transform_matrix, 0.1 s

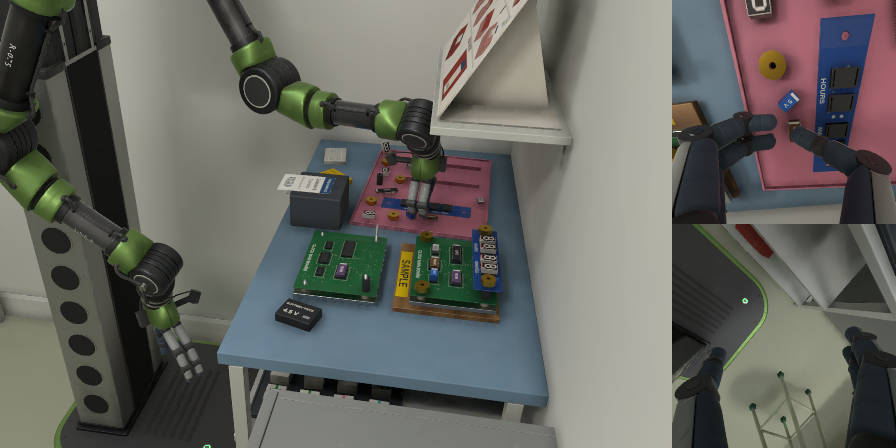R 146 -205 602, 26 -13 -96, 70 -65 28, 126, tips 0 -75 146, 12 74 147, -12 74 147. L 610 93 832, 1 0 -100, 24 97 0, 14, tips 0 16 129, 12 -15 130, -12 -15 131. Base. Camera 599 -1119 1503, -12 85 -51, 99 15 2
right matrix: 0.662 0.705 0.257 0.146 0.746 -0.653 -0.131 -0.205 0.075 0.278 -0.958 0.602; gripper: 0.126; thumb: 0.000 -0.075 0.146; index: 0.012 0.074 0.147; middle: -0.012 0.074 0.147
left matrix: -0.972 0.236 0.015 0.610 0.236 0.972 -0.001 0.093 -0.014 0.003 -1.000 0.832; gripper: 0.014; thumb: 0.000 0.016 0.129; index: 0.012 -0.015 0.130; middle: -0.012 -0.015 0.131
base: 0.000 0.000 0.000

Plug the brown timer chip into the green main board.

right matrix: 0.662 0.704 0.258 0.146 0.746 -0.653 -0.132 -0.205 0.075 0.279 -0.957 0.602
left matrix: -0.998 0.064 -0.002 0.626 0.064 0.998 0.001 0.103 0.002 0.001 -1.000 0.828; index: 0.012 -0.015 0.131
